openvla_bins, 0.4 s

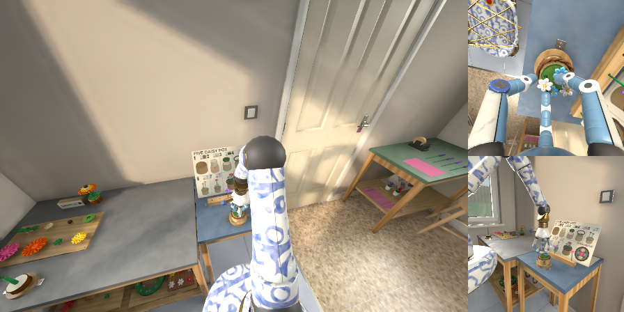R 29 285 816, -2 81 58, 2 -58 81, 32, tips 0 -24 146, 21 12 147, -21 12 147. Base. Camera 810, 0 -81 -59

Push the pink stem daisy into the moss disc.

136 100 129 128 131 130 76 128 124 129 132 130 128 125 131 128 128 128 128
